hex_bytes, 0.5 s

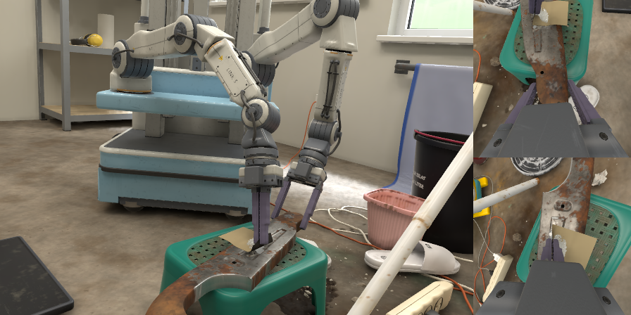R 76 324 685, 7 90 -43, -85 28 46, 2. L 155 350 850, -32 82 -48, -83 -1 55, 64. Camera 512, 2 24 97, 100 -9 0

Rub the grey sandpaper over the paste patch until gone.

96181B876800800801F418028008018008008003FC
